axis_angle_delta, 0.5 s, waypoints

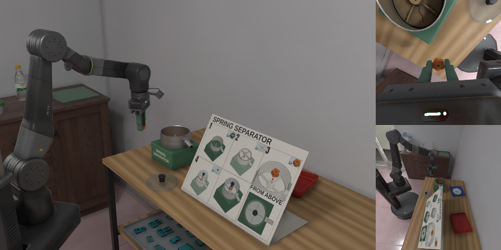R 437 -290 158, 0 -1 -100, -100 0 0, 28. Base. Camera -1028 -827 777, 91 21 -37, 23 -97 0

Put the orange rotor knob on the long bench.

position: -1.5 5.9 -9.0; rotation: 0.01 0.00 -1.00 28.0; gripper: 0.0
